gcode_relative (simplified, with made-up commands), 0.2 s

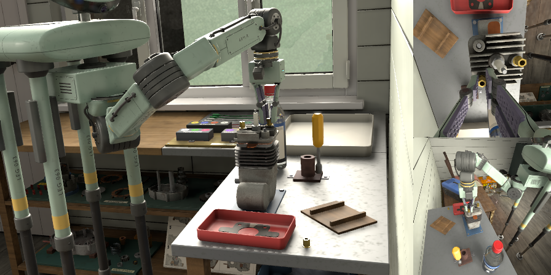R 561 254 233, 0 0 -100, -95 -31 0, 12. Base. Camera 1313 -813 536, -65 71 -26, 75 66 -8

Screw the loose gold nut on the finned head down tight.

G91 G1 X-0.5 Y-0.2 Z-0.1 A0.0 B0.0 C-24.1 S7.6
